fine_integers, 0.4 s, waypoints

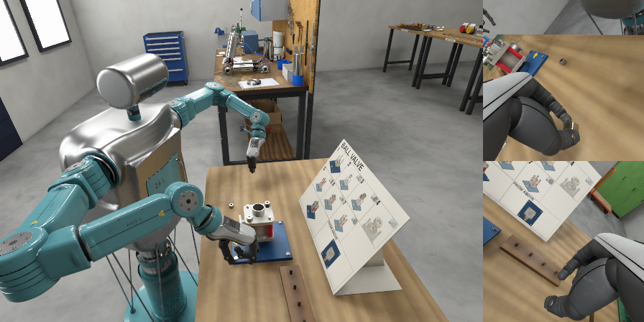R 499 -265 189, 0 0 -100, 97 26 0, 16, tips 15 25 124, 15 69 125, 6 43 74. L 354 334 57, 0 0 -100, -6 100 0, 4, tips 15 -33 124, 16 -60 125, 6 -44 64. Base. Camera 675 -712 740, -29 81 -51, 95 31 -5
49862,-26476,18868,19085,24938,36,1628,1517,2508,12442,1538,6927,12531,623,4345,7411,35393,33363,5710,-969,31396,12,427,1502,-3261,12377,1564,-5968,12494,648,-4409,6398,0,0,0

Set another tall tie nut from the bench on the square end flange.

49893,-26497,18844,19085,24942,37,1650,1539,2525,12454,1507,6828,12517,613,4312,7390,37815,23428,11094,-2697,31293,-43,0,1606,-4222,12083,1676,-5062,12195,647,-4513,6232,4,-8,-1
